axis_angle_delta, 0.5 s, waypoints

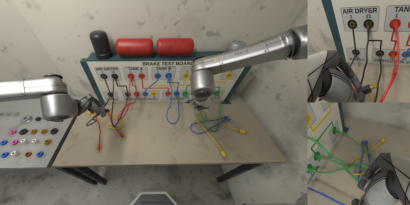R 554 -199 243, 43 35 -83, 0 -92 -39, 12, tips 16 31 123, 18 71 124, 7 47 80, -11 44 71. L 511 244 232, 12 -46 -88, -89 -44 10, 0, tips 18 -39 123, 19 -62 124, 7 -49 68, -11 -47 60. Base. Head -1 47. Camera 135 0 704, 68 -1 -73, -1 -100 0

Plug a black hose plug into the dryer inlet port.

right position: 0.0 0.0 0.0; gripper: 1.2; thumb: 0.0 0.0 0.0; index: 0.1 0.0 0.0; middle: 0.0 0.0 0.0; ring: 0.0 0.0 -0.1
left position: 6.9 4.1 3.3; rotation: 0.05 0.16 0.99 33.6; gripper: 0.0; thumb: 0.3 -2.4 -1.1; index: 0.5 2.1 -1.3; middle: 0.0 0.0 0.0; ring: 0.0 0.0 0.0
base: 0.0 0.0 0.0
